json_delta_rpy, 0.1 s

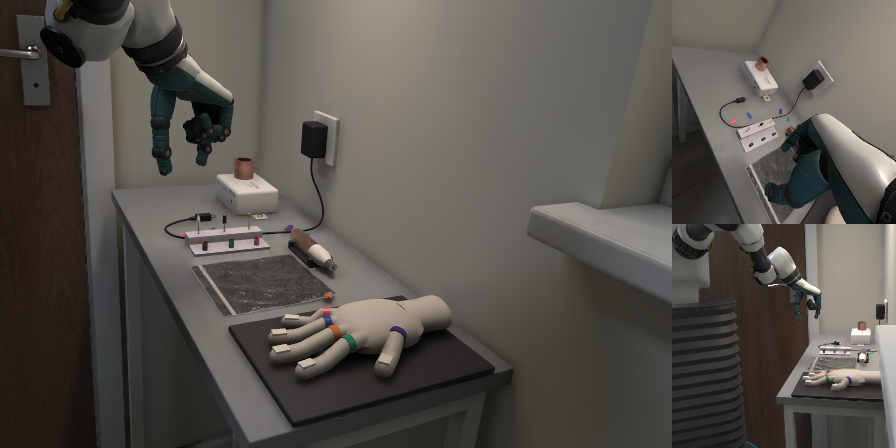R 390 -277 158, 0 0 -100, 100 0 0, 32, tips 15 12 125, 15 75 125, 6 44 75, -10 40 66, -21 39 60. Base. Camera -149 -781 345, 83 44 -34, 49 -87 9

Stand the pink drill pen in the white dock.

{"arm": {"grip": 0.22, "index": {"index_x": 0.5, "index_y": -3.6, "index_z": -0.5}}}
